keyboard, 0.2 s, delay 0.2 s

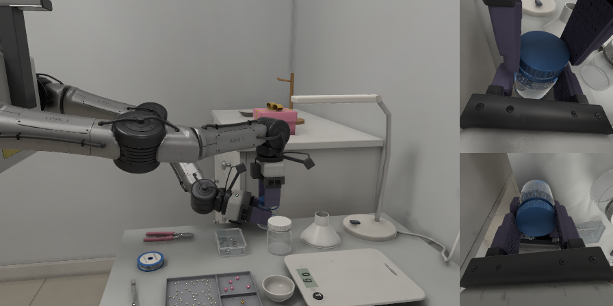R 101 330 819, 0 100 0, 15 0 -99, 51. L 97 373 820, 97 21 -13, -14 0 -99, 53. Camera 1160, 0 25 97, 100 0 0

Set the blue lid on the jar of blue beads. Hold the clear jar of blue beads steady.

R> e3 x11 L> x11
